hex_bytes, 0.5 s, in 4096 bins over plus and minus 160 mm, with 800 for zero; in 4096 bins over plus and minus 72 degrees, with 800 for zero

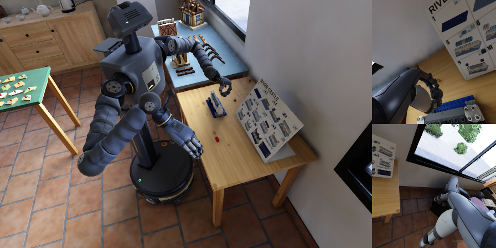R -55 654 497, 0 100 0, 90 0 -44, 96, tips 15 -12 123, 21 106 124, 4 106 125, -13 107 122, -28 104 102. L 182 945 1142, 0 100 0, -90 0 -44, 24, tips 15 -25 124, 25 -63 126, 6 -65 125, -10 -42 56, -22 -42 51. Base. Camera 1075, -6 73 68, 100 8 0

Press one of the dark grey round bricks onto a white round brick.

800800800800800800000800800800800800800800800800800800800800800800A5AAF58687FC80493BE6F800800800800800800800800800800800800800800800800800800
